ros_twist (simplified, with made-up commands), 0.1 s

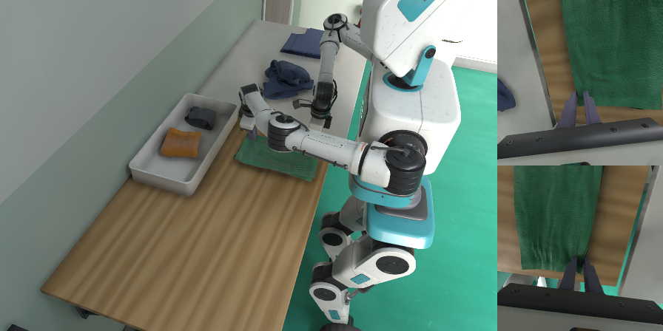R 267 -172 810, 0 0 -100, -7 -100 0, 17. L 501 -187 812, 0 -33 -94, 6 94 -33, 17. Base. Camera 242 941 1788, 17 -69 -70, -96 -26 3

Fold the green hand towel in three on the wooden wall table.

right_twist: {linear: {x: 0.003, y: -0.010, z: 0.001}, angular: {x: 0.00, y: 0.00, z: 0.00}}
right_gripper: {position: 0.028}
left_twist: {linear: {x: -0.008, y: -0.014, z: 0.002}, angular: {x: 0.00, y: 0.00, z: 0.00}}
left_gripper: {position: 0.027}
cmd_vel: {linear: {x: 0.000, y: 0.000}, angular: {z: 0.00}}
